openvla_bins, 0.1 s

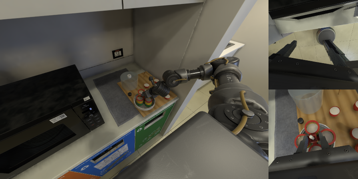R 83 32 744, -34 16 93, 84 -39 38, 37. L -439 184 191, 0 69 72, 98 -15 14, 110. Base. Head -32 46. Camera 1586, 0 -69 -72

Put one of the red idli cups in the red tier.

129 127 125 128 128 128 87 128 128 128 128 128 128 255 128 128 128 128 128
